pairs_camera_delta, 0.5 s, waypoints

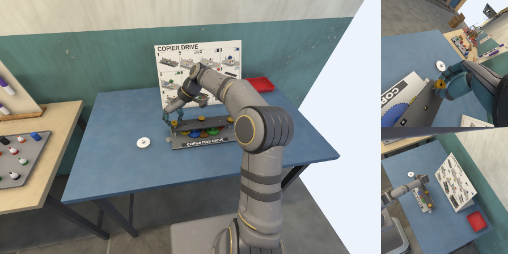R -65 -19 679, 0 68 73, -97 17 -16, 19, tips 12 23 104, 20 55 105, 5 54 105. Base. Head -9 47. Camera 574, 0 -69 -73

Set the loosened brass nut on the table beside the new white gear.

position x=-73 y=-16 z=+25 rotation rx=-0.3 ry=+28.7 rz=+30.6 grip=-15 thumb thumb_x=+3 thumb_y=+18 thumb_z=-5 index index_x=-1 index_y=-10 index_z=-3 middle middle_x=+0 middle_y=-8 middle_z=-3 | base forward=+0 left=+0 turn_left=+0.0
